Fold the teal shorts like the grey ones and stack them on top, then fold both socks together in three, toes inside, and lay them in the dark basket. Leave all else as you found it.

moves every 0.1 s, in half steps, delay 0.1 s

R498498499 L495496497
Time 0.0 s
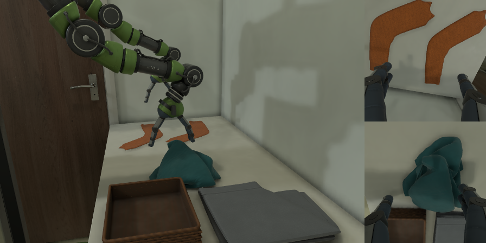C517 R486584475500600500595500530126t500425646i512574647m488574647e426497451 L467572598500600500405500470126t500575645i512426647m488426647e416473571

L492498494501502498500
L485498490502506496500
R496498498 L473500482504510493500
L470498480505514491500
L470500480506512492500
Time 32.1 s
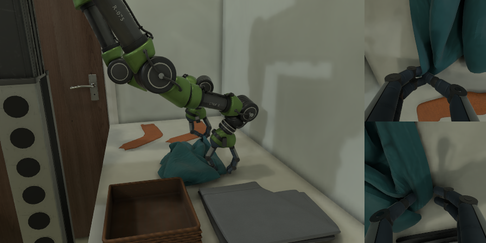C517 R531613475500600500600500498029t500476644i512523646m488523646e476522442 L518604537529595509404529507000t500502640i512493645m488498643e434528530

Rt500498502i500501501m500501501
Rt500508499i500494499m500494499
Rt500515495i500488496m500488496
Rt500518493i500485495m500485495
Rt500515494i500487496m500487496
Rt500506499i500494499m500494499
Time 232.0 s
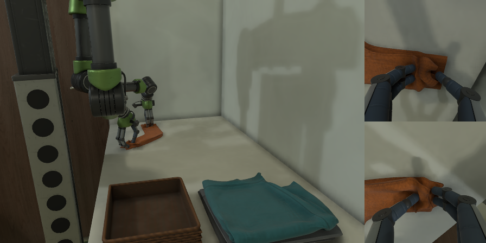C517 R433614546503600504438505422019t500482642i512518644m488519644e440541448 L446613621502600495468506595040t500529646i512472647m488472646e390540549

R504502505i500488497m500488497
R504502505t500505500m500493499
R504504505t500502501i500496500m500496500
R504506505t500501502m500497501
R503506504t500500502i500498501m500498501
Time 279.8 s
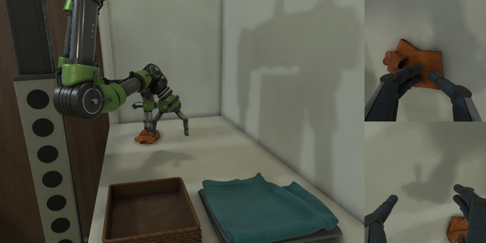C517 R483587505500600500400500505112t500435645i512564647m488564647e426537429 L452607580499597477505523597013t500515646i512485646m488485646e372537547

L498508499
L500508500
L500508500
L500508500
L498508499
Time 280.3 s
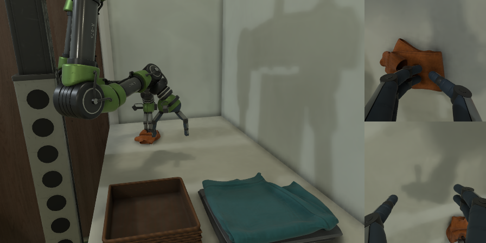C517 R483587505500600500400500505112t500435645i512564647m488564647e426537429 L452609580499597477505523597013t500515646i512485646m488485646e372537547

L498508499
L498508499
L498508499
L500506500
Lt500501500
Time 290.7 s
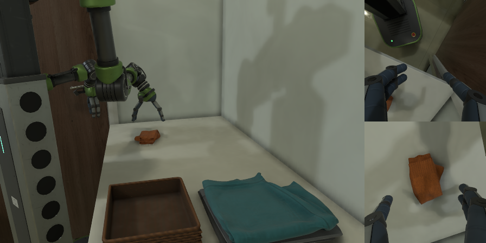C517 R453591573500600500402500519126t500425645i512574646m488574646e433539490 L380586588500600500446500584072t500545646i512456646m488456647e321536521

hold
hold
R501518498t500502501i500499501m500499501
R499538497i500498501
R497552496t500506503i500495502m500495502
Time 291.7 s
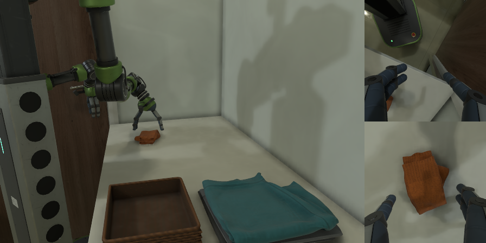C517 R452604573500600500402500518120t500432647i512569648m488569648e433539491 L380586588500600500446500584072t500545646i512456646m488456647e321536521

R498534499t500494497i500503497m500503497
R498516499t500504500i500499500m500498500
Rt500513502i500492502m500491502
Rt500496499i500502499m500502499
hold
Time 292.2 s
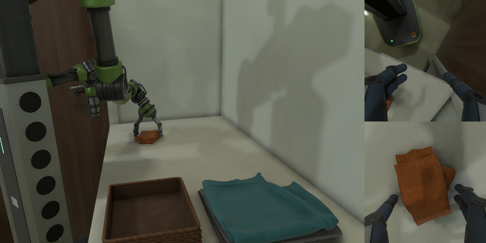C517 R452611573500600500402500519110t500438648i512565648m488565648e433539492 L380586588500600500446500584072t500545646i512456646m488456647e321536521

hold
R501502498t500495498
R501504498501498503500
R499508497m500501500
R499508497
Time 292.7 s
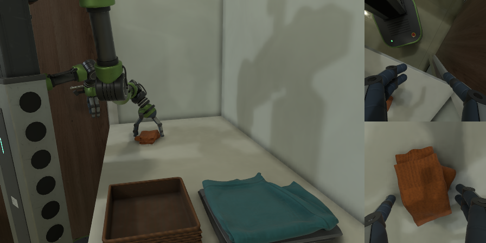C517 R452611573500600500402500518121t500430646i512568647m488568647e433539492 L380586588500600500446500584072t500545646i512456646m488456647e321536521

R499508497
R501508498
R501508498
R501510498
R499510497
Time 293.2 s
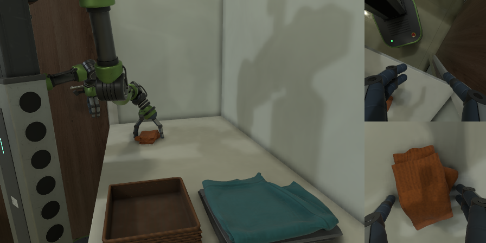C517 R452613573499600500402499518121t500430645i512568647m488569647e433539492 L380586588500600500446500584072t500545646i512456646m488456647e321536521

R499508497
R499498497
hold
hold
hold
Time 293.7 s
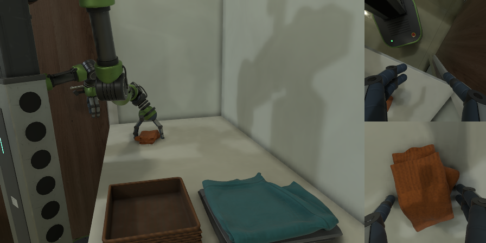C517 R452614573499600500402499518122t500430645i512568647m488569647e433539492 L380586588500600500446500584072t500545646i512456646m488456647e321536521

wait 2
Rt500501501
hold
Rt500503500i500498500m500497500
Rt500508502i500494502m500494502
R499502497t500518503i500486503m500487503
R499500497500500500500t500526503i500480503m500481503
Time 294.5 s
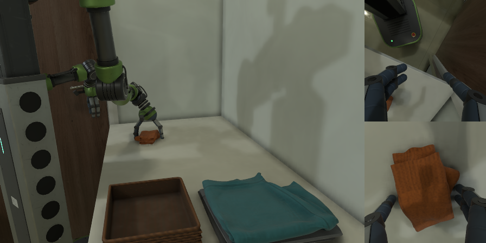C517 R452614573499600500402499518116t500433646i512566647m488566647e433539492 L380586588500600500446500584072t500545646i512456646m488456647e321536521

R499502497t500525502i500481502m500481502
R499504497t500522500i500483501m500483501
R499504497t500512499i500490499m500490499
Rt500502498i500496498m500496498
R500502496t500496498i500499498m500499498
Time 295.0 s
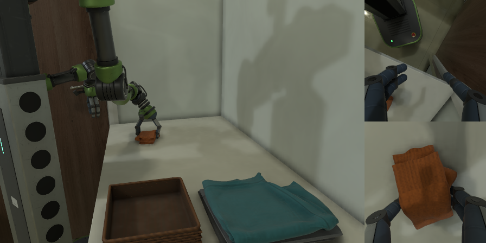C517 R452613573500600500402499518072t500458648i512547649m488548649e433538492 L380586588500600500446500584072t500545646i512456646m488456647e321536521

Rt500493499i500504499m500504499
Rt500488499i500509499m500508499
Rt500486499i500512499m500512499
Rt500488499i500510499
hold
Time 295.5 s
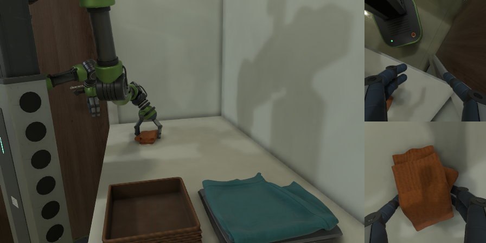C517 R452614573499600500402499518092t500445646i512554647m488554647e433539492 L380586588500600500446500584072t500545646i512456646m488456647e321536521

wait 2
Rt500501500i500499500m500499500
R498500499t500505501i500496501m500496501
Rt500503500i500497500m500497500
R500502500t500505501i500496501m500496501
R501500498t500514500i500489500m500489500
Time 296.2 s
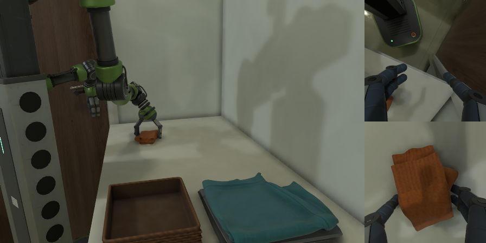C517 R452614573499600500402499518095t500444646i512556647m488556647e433539492 L380586588500600500446500584072t500545646i512456646m488456647e321536521

R501500498t500502500i500498500m500499500
Rt500509500i500493500m500493500
R499502497t500513499i500490500m500490500
Rt500511500i500491500m500491500
Rt500505500i500495500m500495500
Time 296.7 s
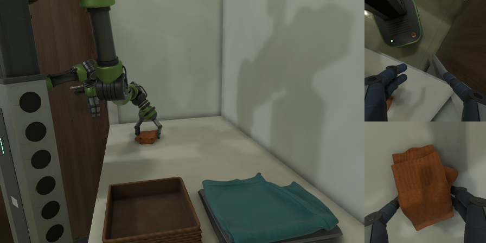C517 R452614573499600500402499518077t500454646i512548647m488548647e433538492 L380586588500600500446500584072t500545646i512456646m488456647e321536521

R499500497t500494500i500503500m500503500
Rt500489500i500507500m500507500
Rt500489500i500508500m500508500
Ri500507499m500507499
Ri500506499m500505499
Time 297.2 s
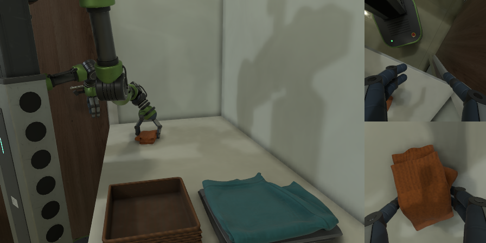C517 R452614573499600500402499518080t500451646i512548647m488548647e433539492 L380586588500600500446500584072t500545646i512456646m488456647e321536521

Ri500503500
Rt500502500i500497500m500497500
R501500498t500505500i500494501m500495501
Rt500515499i500487500m500487500
Rt500520499i500484500m500484500
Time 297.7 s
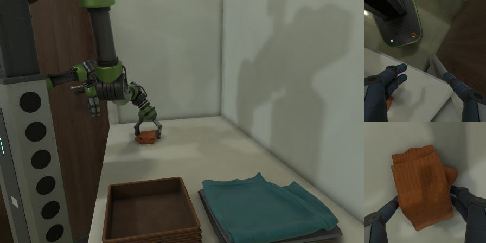C517 R452614573499600500402499518084t500450646i512550647m488550646e433539492 L380586588500600500446500584072t500545646i512456646m488456647e321536521

R499502497t500520498i500483499m500483499
Rt500515498i500485499m500486499
R499500497t500507499i500490499
Rt500499500i500497500m500498500
Rt500490502i500506501m500507501
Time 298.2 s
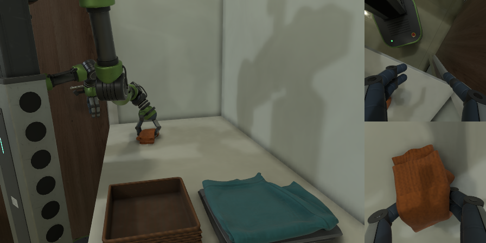C517 R452614573499600500402499518043t500472644i512533646m488532646e433539492 L380586588500600500446500584072t500545646i512456646m488456647e321536521

Rt500484502i500512501m500512501
Rt500486501i500512500m500513500
Rt500488500i500511500m500509500
Rt500491500i500505500m500504500
Ri500501500
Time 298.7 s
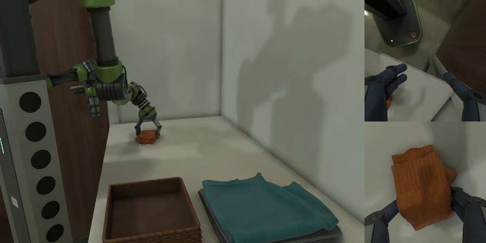C517 R452614573499600500402499518065t500459645i512541647m488541647e433539492 L380586588500600500446500584072t500545646i512456646m488456647e321536521

Rt500501500i500497500m500498500
Rt500509500i500494500m500494500
Rt500521498i500486499m500486499
Rt500529494i500479497m500479497
Rm500481497
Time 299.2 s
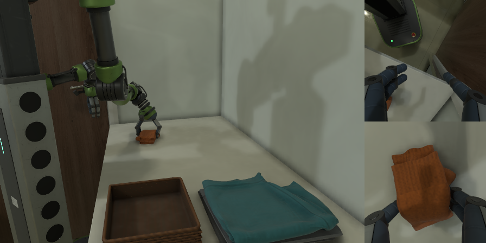C517 R452614573499600500402499518061t500460645i512539646m488538646e433539492 L380586588500600500446500584072t500545646i512456646m488456647e321536521

Rt500514497i500486498m500486498
R500500500t500503501i500494500m500493500
Rt500499503i500497501m500497501
R499502497t500497502m500499501
Rt500498502i500500501m500500501
R499502497t500498501m500501501
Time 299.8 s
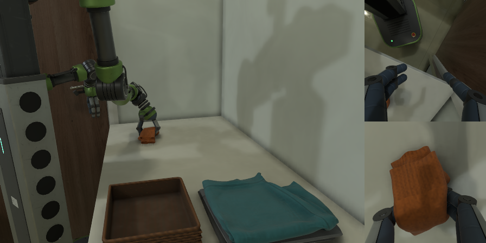C517 R452614573499600500402499518023t500480643i512521645m488520645e433538492 L380586588500600500446500584072t500545646i512456646m488456647e321536521

Rt500498501i500501501
Rt500498501m500501501
R501500498t500495501i500504501m500504501
Rt500489501i500510501m500510501
Rt500485501i500514501m500515501
Rt500486501i500513501m500514501
Rt500489501i500511500m500512500
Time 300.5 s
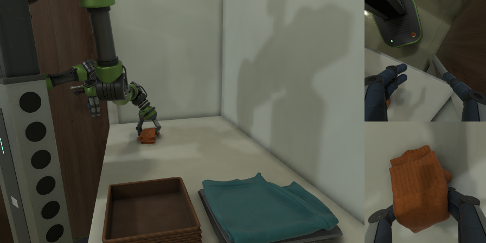C517 R452614573499600500402499518043t500469645i512530646m488529646e433538492 L380586588500600500446500584072t500545646i512456646m488456647e321536521

Rt500492501i500508500m500509500
R499500497i500506500m500507500
Rt500500501i500498500m500498500
Rt500509499i500493500m500493500
Rt500520496i500484498m500484498
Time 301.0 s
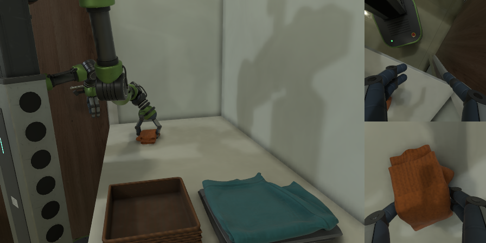C517 R452614573500600500402500518059t500461646i512538646m488538646e433538492 L380586588500600500446500584072t500545646i512456646m488456647e321536521

R499502497t500528492i500479496m500479496
Rt500523493i500482496m500481496
Rt500511498i500489499m500489499
Rt500500503i500497501m500497501
Rt500497504
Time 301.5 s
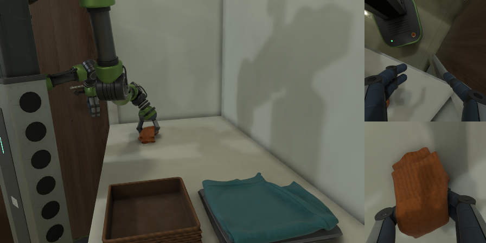C517 R452614573499600500402499518013t500487640i512518644m488517644e433539492 L380586588500600500446500584072t500545646i512456646m488456647e321536521

R499500497t500497503i500500501m500500501
Rt500498502m500500501
Rt500498501m500501501
Rt500498501i500500501
Rt500498501i500500501
Rt500495501i500503501m500503501
R499502497499502497500t500494501
Rt500489502i500509501m500508501
R499502497t500490501i500509501m500508501
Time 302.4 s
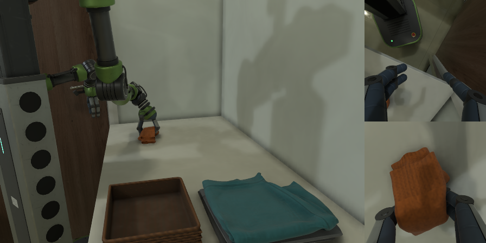C517 R452614573500600500402500518022t500481644i512519646m488520646e433538492 L380586588500600500446500584072t500545646i512456646m488456647e321536521

Rt500491501i500509501m500509501
Rt500493500i500507500m500507500
Rt500495500i500506500m500506500
Rt500501500i500500501m500500501
Rt500503500i500498500m500498500
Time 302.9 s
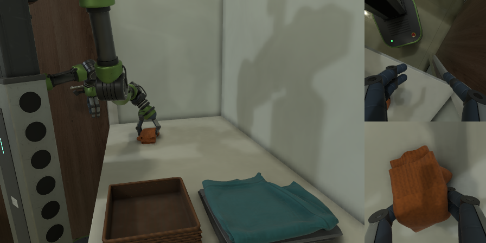C517 R452613573501600500402501518041t500470645i512528646m488528646e433538493 L380586588500600500446500584072t500545646i512456646m488456647e321536521

R500502496t500507499i500494500m500494500
Rt500509498i500493499m500493499
R502502496500500500500t500508498i500493499m500493499
Rt500507499i500494499m500494499
R499500497t500505499i500495499m500495499
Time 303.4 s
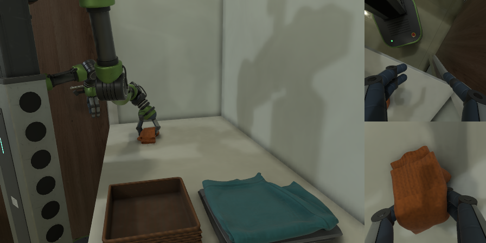C517 R452614573500600500402500518028t500478644i512523646m488522646e433538492 L380586588500600500446500584072t500545646i512456646m488456647e321536521

R499498497t500505499i500495499m500495499
Ri500495499m500496499
Rt500504500m500496500
hold
Rt500503500i500497500m500497500
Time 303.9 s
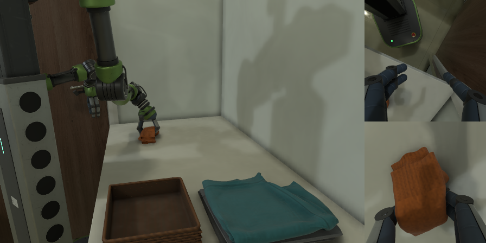C517 R452614573500600500402500518017t500483643i512517645m488517645e433538492 L380586588500600500446500584072t500545646i512456646m488456647e321536521

R498496499t500503500i500496500m500496500
Rt500504499m500496499
Ri500496499
R501496498t500504499i500495499m500496499
R501492498t500504499
R501486498
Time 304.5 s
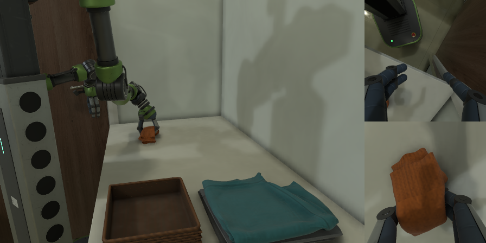C517 R452613573500600500402500518012t500485643i512515645m488514645e433538492 L380586588500600500446500584072t500545646i512456646m488456647e321536521

R499482497m500496499
R499476497t500505499
R499472497
R499468497i500496499
R500464500
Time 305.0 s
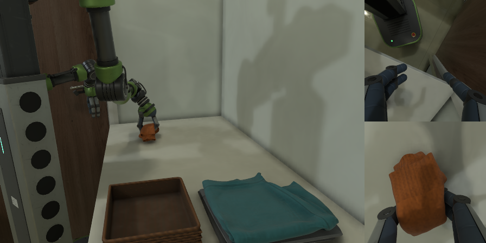C517 R452609573500600500402500518011t500486644i512514645m488514645e433539491 L380586588500600500446500584072t500545646i512456646m488456647e321536521

R500458500t500504499
R501452498t500503500i500497500m500497500
R499448497t500502500i500498500m500498500
R499444497t500501500
R499444497m500498500
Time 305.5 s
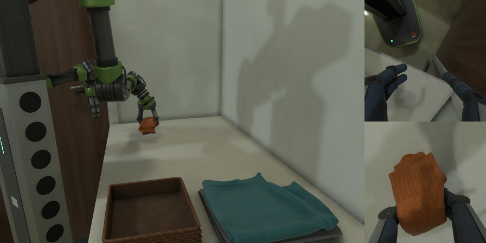C517 R452600573500600500402500518012t500485645i512514646m488514646e433539490 L380586588500600500446500584072t500545646i512456646m488456647e321536521

R501444498t500501500i500498500m500499500
R501446498t500501500i500499500
R500448500
R498454499t500501500
R499460497
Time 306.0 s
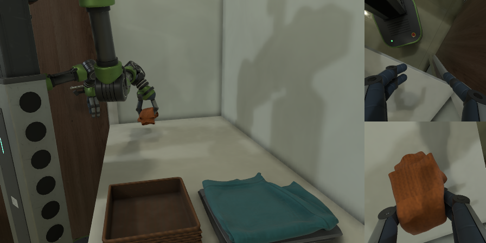C517 R452588573500600500402500518013t500484645i512514647m488514646e433539490 L380586588500600500446500584072t500545646i512456646m488456647e321536521

R499470497
R499476497
Rm500499500
hold
hold
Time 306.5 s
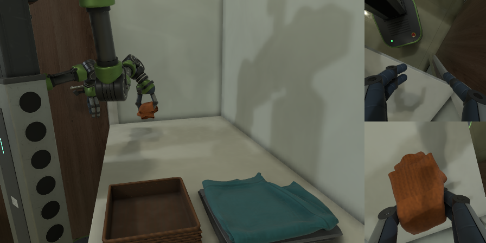C517 R452582573500600500402500518014t500484646i512514647m488514646e433539491 L380586588500600500446500584072t500545646i512456646m488456647e321536521

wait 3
B500500499
B499499497
B498497494
B498496491
B498496489
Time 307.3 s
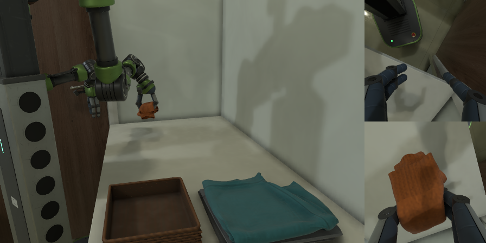C517 R453581572500600500402501519014t500484646i512514647m488515647e433539490 L381586588500600499447501585072t500545646i512456646m488456647e322536521

B497495487
B496494485
B496494484
B496494483
B496494483
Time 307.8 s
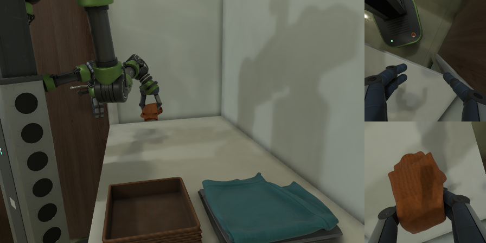C517 R458581565500600500403500524014t500484646i512514647m488515647e434539484 L387586584500600500451500587072t500545646i512456646m488456647e324536521

B496494483
B496494484
B496494484
B497494485
B497495487
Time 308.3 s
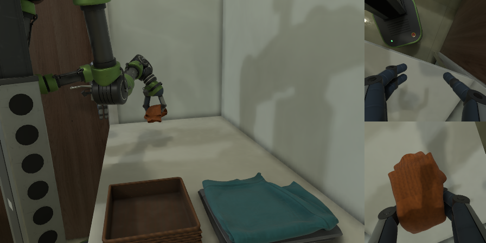C517 R464581556500600500405500530014t500484646i512514647m488515647e435539477 L394586580500600500457500590072t500545646i512456646m488456647e328536520

B498496490
B498497492
B499498494
hold
B499500498
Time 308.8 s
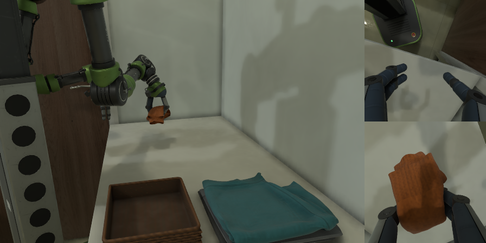C517 R467581551500600500406500533014t500484646i512514647m488515647e435539473 L398586577500600500460500592072t500545646i512456646m488456647e330536520

B499499498
B499498495
R499498497 B499497493
B498496490
B497495488
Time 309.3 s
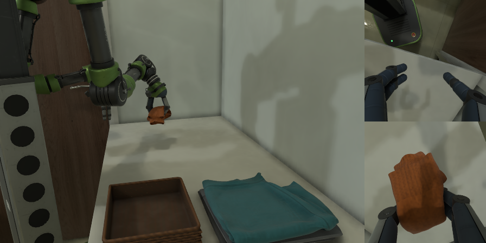C517 R468581549500600500406501535014t500484646i512514647m488515647e435539471 L399586576500600499461500592072t500545646i512456646m488456647e330536520

B496495486
B496494485
B496494484
B496494483
B496494482
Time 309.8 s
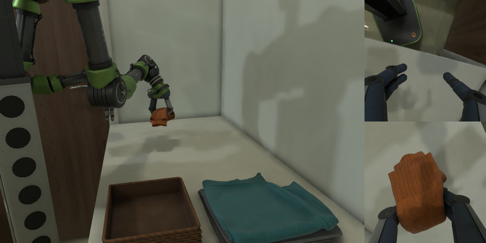C517 R472581541500600500408500540014t500484646i512514647m488515647e435539465 L405586571500600500466500594072t500545646i512456646m488456647e333536519

B496493483
B496493484
B496494485
B497495486
B497496487
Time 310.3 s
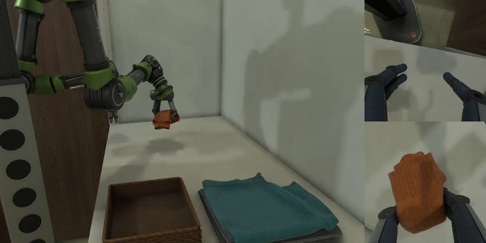C517 R477581531500600500411500545014t500484646i512514647m488515647e435539458 L412586565500600500472500596072t500545646i512456646m488456647e336536518

B498496489
B498497492
B499498495
hold
B500499498
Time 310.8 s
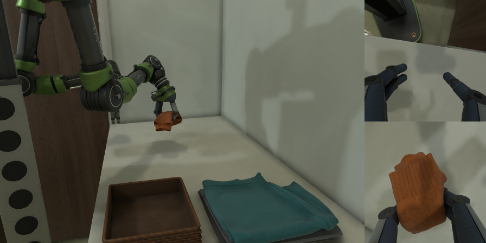C517 R479581525500600500412500548014t500484646i512514647m488515647e434539453 L415586562500600500476500597072t500545646i512456646m488456647e338536517

B499499497
B499498495
B498497493
B498496490
B497495488
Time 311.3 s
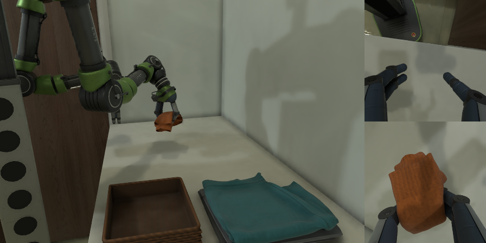C517 R479581523500600500413500550014t500484646i512514647m488515647e434539452 L416586561500600499477500597072t500545646i512456646m488456647e339536517

B497495486
B496494485
B496494484
B496494483
B496494483
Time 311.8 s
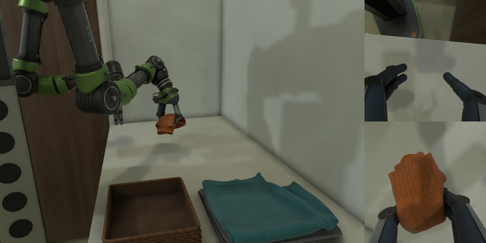C517 R482581514500600500416500554014t500484646i512514647m488515647e433539446 L421586555500600500482500598072t500545646i512456646m488456647e341536515

B496493483
B496494483
B496494484
B496495486
R498498499 B497495488
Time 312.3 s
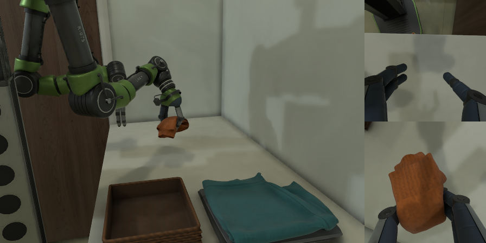C517 R485581504500600500419500559014t500484646i512514647m488515647e432539438 L427586548500600500488500599072t500545646i512456646m488456647e344536514

B498496490
B498497492
B499498494
hold
B500499499
